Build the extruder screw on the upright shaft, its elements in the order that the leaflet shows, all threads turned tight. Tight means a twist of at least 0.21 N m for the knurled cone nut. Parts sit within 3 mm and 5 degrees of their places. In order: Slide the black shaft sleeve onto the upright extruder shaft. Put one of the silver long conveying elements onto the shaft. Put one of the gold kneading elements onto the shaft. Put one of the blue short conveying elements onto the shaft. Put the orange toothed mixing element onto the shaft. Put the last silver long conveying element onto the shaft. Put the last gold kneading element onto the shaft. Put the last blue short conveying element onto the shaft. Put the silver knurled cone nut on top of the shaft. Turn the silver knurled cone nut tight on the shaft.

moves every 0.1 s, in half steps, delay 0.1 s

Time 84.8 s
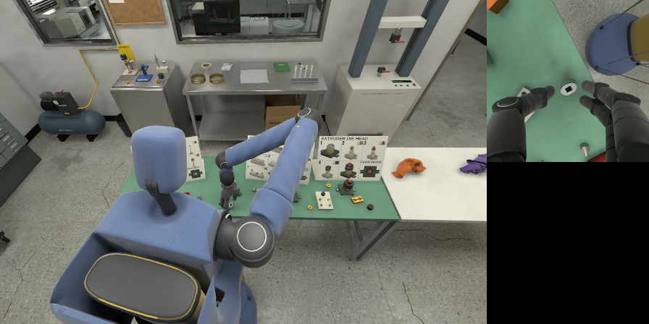C548 R469794432501600500441500419046t500465676i515534678m485533678e562655445

hold
R497512500
R497528500
R497534500
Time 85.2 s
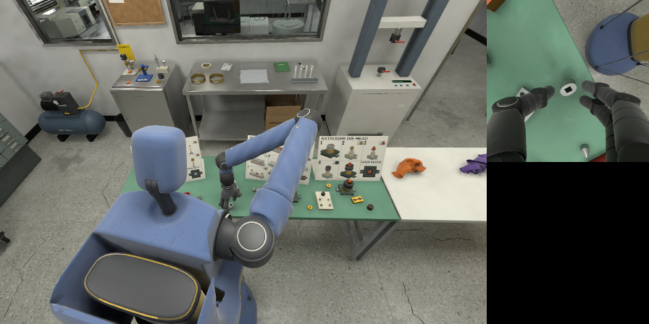C548 R469796432501600500441500419046t500465676i515534678m485533678e562656445

R498528501
R499520498
R499514498
R499508498
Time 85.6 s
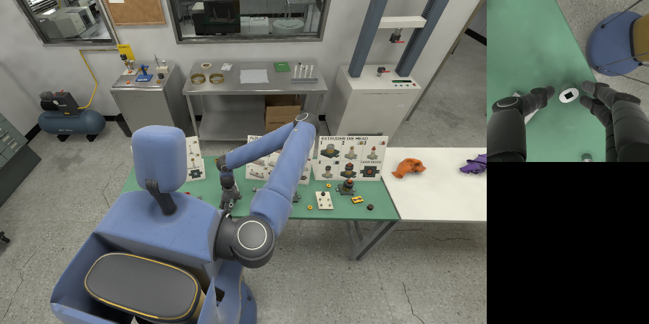C548 R469801433501600500441500419046t500465676i515534678m485533678e561662446

hold
hold
Rt500504500i500495500m500496500
Rm500495500
Rt500504500i500495500m500495500
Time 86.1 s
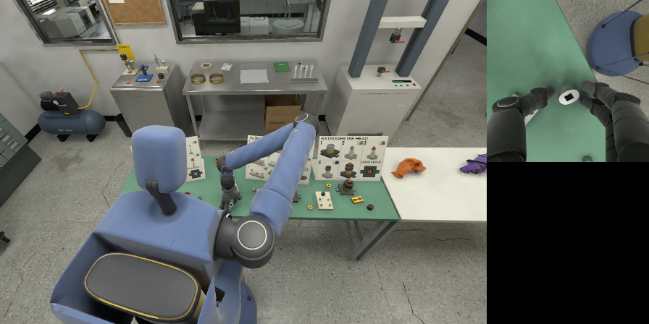C548 R469802433501600500441500419045t500466676i515533678m485532678e561663446

Rt500504500i500495500m500495500
Rt500504500i500495500m500495500
Rt500504500i500495500m500495500
Rt500504500i500495500m500495500
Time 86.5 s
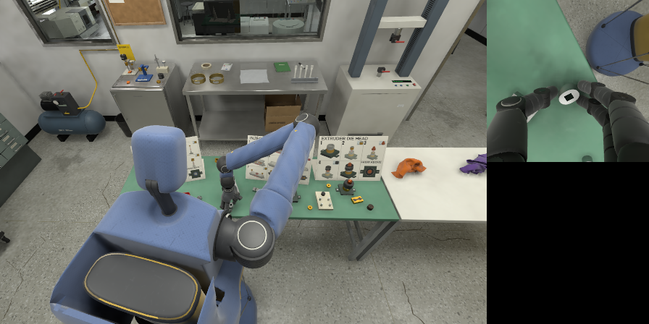C548 R469802433501600500441500419033t500471676i515526678m485526678e562663446

Rt500504500i500495500m500499500
Rt500499500i500495500
Ri500495500
Rt500501500i500499500m500498500
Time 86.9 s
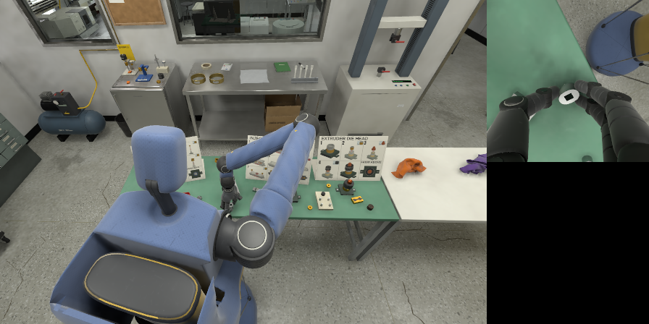C548 R469802433501600500441500419027t500473677i515521678m485524679e562663446

Rt500506499i500498499m500496499
Rt500508498i500497498m500495498
hold
R498496497m500495498
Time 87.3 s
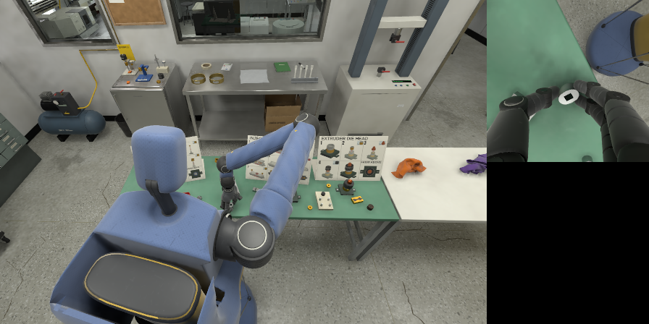C548 R469802433501600500441500419025t500474677i515520678m485523678e562663446

R496490498i500496499m500495499
R497484500
R497476500
R499470498
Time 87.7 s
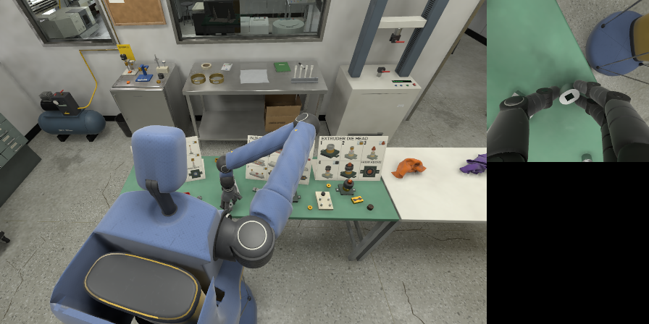C548 R469801433501600500441500419024t500475676i515519678m485523678e562662446

R499466498e509474493
R498468497t500506498m500494498e508470494
R496480498t500507498i500495499m500493498
Rt500508498i500495498
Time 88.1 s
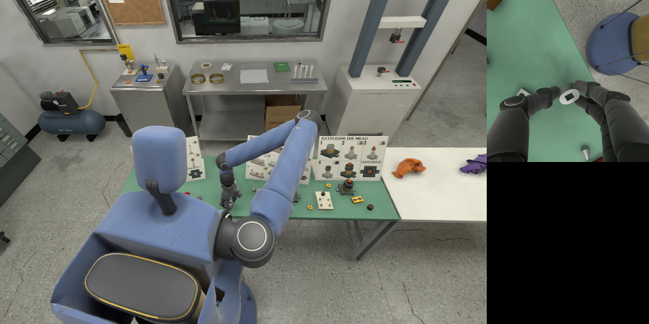C548 R469795432501600500441500419024t500475676i515519678m485523678e562657445

hold
Rt500507498
R498494501m500492498
R499480508500506500500
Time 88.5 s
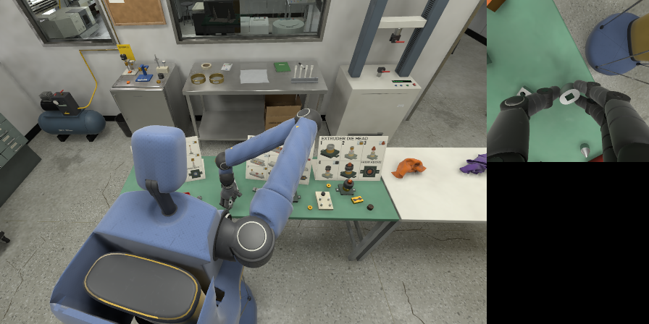C548 R469794433501600500441500419023t500475676i515519678m485523678e562656445

R502464519500512500500
R509456534498522501500
R516454546498530501500
R531452547498536501500
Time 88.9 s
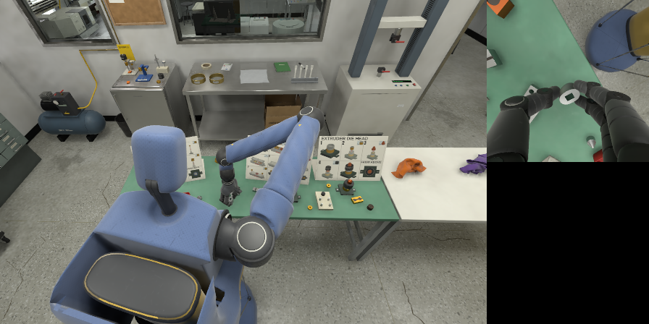C548 R470789437500600500434500425023t500475676i515519678m485523678e565652443

R547452537500538500500e556466459
R568448526500538500500e573462443
R582444514498536501500e586462428
R592444507498536501500
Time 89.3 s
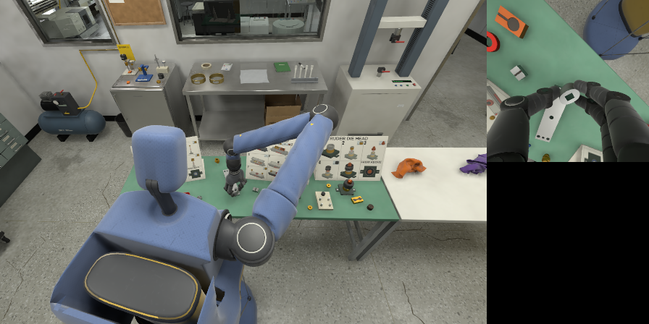C548 R480779445500600499416499445023t500475676i515519678m485523678e576644435

R593446506497536500500
R592446507497536500500
R590446508498536501500e580478410
R590446508498536501500e571476409
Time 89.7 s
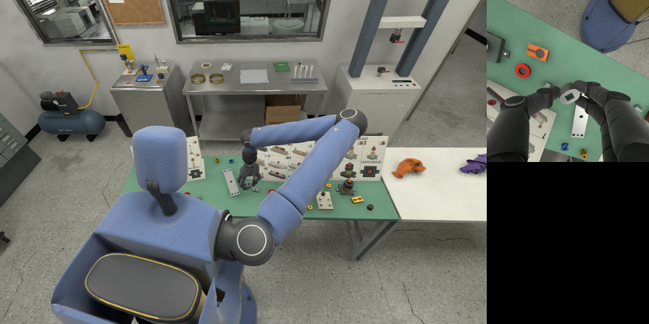C548 R500768447498600498405497469023t500475676i515519678m485523678e595638417

R590446508497538500500e565480411
R592446507497538500500e562490411
R592446507500536500500e558490409
R595446507500536500500e553488408
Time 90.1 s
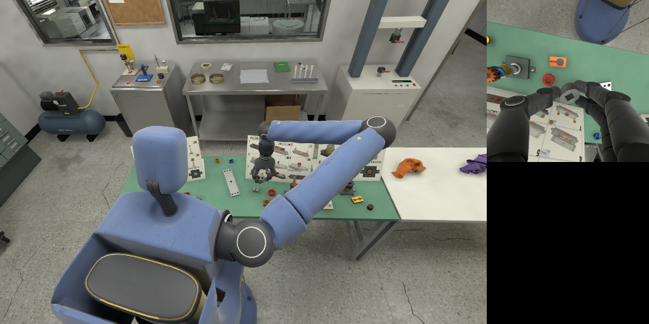C548 R520757449496600497400496496023t500475676i515519678m485523678e610634398

R593448506498536501500
R593448506498536501500
R592448507500536500500
R586452506499536498500e528498435
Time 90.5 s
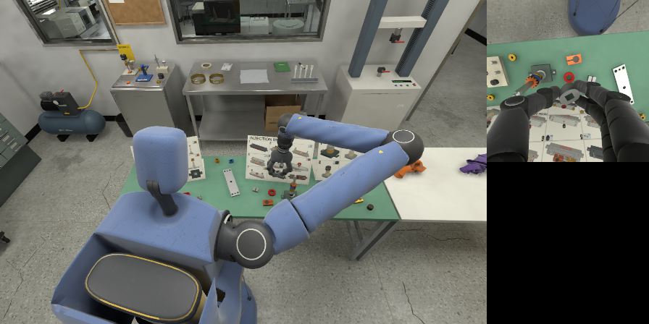C548 R540746451493600499403494523023t500475676i515519678m485523678e620632378

R578458505499536498500e521494443
R568468506500534500500e512482450
R561478506500532500500e508482458
R545494506500524500500e508496474
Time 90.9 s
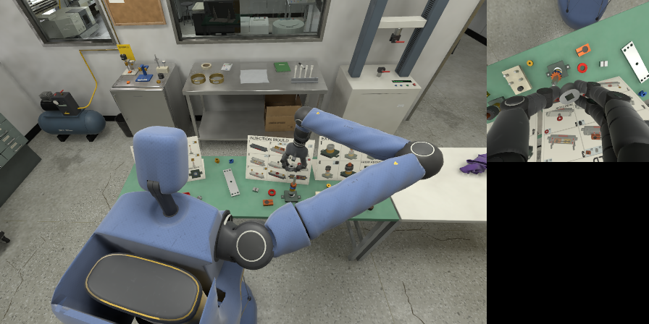C548 R558738452492600500412493547023t500475676i515519678m485523678e625631365

R531508504500514497500
R514510499500506497500
hold
hold
